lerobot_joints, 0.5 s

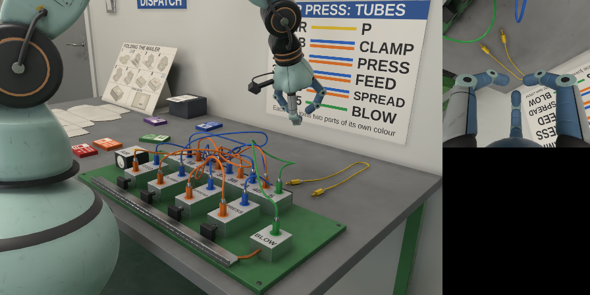R joints 30 24 108 31 21 -69, 496 -256 168, 40 -8 -91, 90 24 37, 26, tips 0 -21 133, 18 10 133, -18 10 133. Torso joints 292. Base. Camera -350 -575 406, 79 51 -34, 54 -84 0
{"j1.pos": 30.2, "j2.pos": 24.4, "j3.pos": 108.3, "j4.pos": 30.9, "j5.pos": 21.2, "j6.pos": -69.3, "grip.pos": 18, "thumb_x.pos": 0.0, "thumb_y.pos": -21.1, "thumb_z.pos": 132.7, "index_x.pos": 17.9, "index_y.pos": 10.5, "index_z.pos": 132.8, "middle_x.pos": -18.5, "middle_y.pos": 10.4, "middle_z.pos": 132.5, "t1.pos": 292.3, "forward.pos": 0.0, "left.pos": 0.0, "turn_left.pos": 0.0}

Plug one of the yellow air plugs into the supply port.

{"j1.pos": 29.4, "j2.pos": 34.1, "j3.pos": 97.6, "j4.pos": 17.2, "j5.pos": 32.1, "j6.pos": -73.7, "grip.pos": 18, "thumb_x.pos": 0.0, "thumb_y.pos": -21.0, "thumb_z.pos": 132.7, "index_x.pos": 18.0, "index_y.pos": 10.7, "index_z.pos": 132.9, "middle_x.pos": -18.9, "middle_y.pos": 10.5, "middle_z.pos": 132.7, "t1.pos": 292.3, "forward.pos": 0.0, "left.pos": 0.2, "turn_left.pos": 0.0}
